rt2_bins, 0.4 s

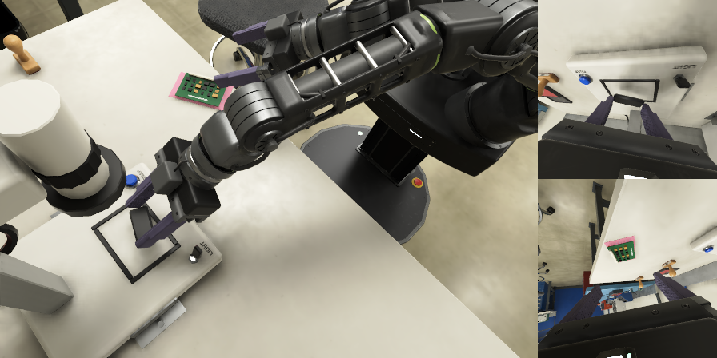R 473 -269 120, 46 -70 -54, 84 55 0, 110. L 784 -116 85, 66 -24 -71, 34 94 1, 59. Camera 792 118 602, -36 -27 -89, -73 67 9

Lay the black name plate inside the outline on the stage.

0 128 128 128 128 128 128 0 140 124 108 128 128 128 134
